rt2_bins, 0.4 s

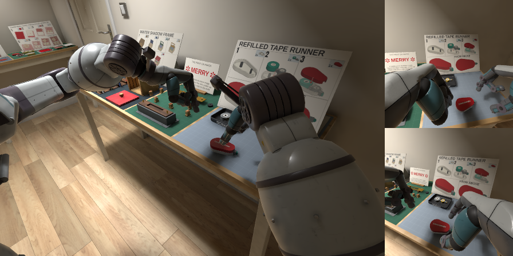R 652 11 115, -13 47 -87, 96 27 0, 34, tips 21 20 153, 21 95 155, 9 54 93. L 623 149 151, 15 -50 -86, -96 -28 -1, 0, tips 30 -54 100, 26 -60 154, 8 -55 93. Camera 298 -318 466, 46 69 -57, 80 -60 -7

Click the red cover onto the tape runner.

0 117 112 149 129 127 129 181 128 128 128 128 128 128 128 128 128 126 129 133 128 128 128 255 128 128 128 128 128 128 128 128 128
